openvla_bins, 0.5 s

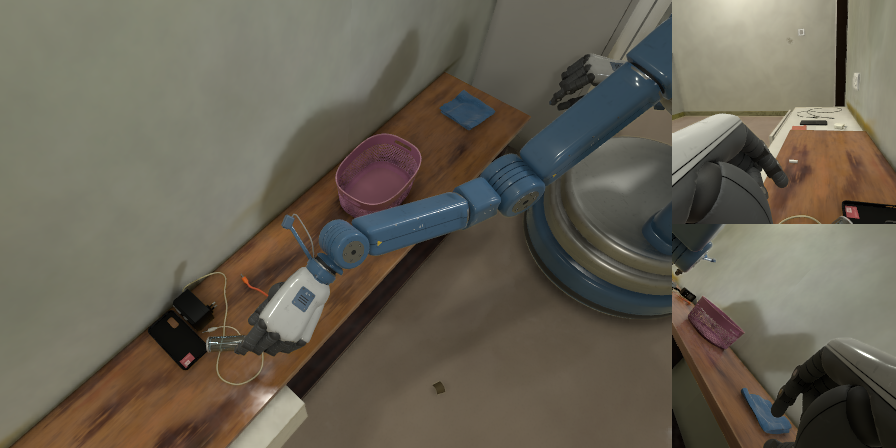R 670 -366 1375, -63 36 68, -77 -31 -55, 12, tips 21 43 176, 31 90 178, 2 62 106, -14 57 94, -30 55 84. L -183 227 958, -63 52 57, 22 -59 78, 34, tips 21 -29 177, 21 -105 178, 9 -62 105, -14 -57 94, -30 -56 84. Camera 1038, -1 -55 -84

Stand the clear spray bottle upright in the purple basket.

128 128 128 128 128 128 22 128 128 128 128 128 128 128 128 128 128 128 128 128 128 128 159 129 146 180 86 103 58 128 126 128 128 129 128 128 128 128 127 128 128 128 128 128
